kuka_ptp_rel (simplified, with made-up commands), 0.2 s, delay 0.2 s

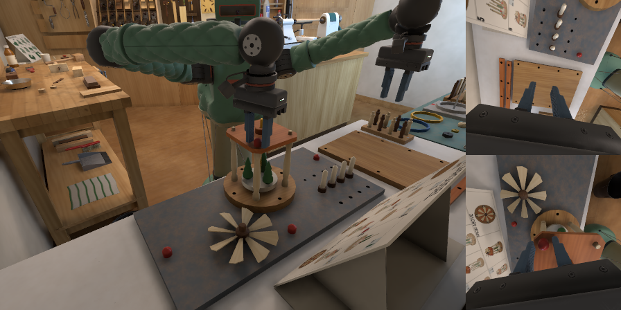R joints 112 32 -102 82 -72 93 -78, 885 -151 1018, 0 0 -100, -81 -59 0, 35. L joints 124 43 -110 92 114 -93 -24, 816 253 1070, 0 0 -100, -93 -35 0, 31. Torso joints 472. Camera 1395 -320 1287, -85 18 -50, 22 98 -2

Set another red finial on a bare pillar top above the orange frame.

R: PTP_REL {A1 -0.08, A2 0.76, A3 -0.11, A4 -1.15, A5 -0.29, A6 0.46, A7 -0.36}
